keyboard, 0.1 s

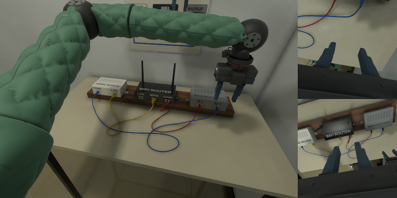R 123 59 684, 0 100 0, 98 0 -22, 32. L 277 305 431, 0 100 1, 97 0 -23, 50. Camera 501, 0 59 81, 100 0 0

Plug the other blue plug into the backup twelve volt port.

L> a3 r6 s6
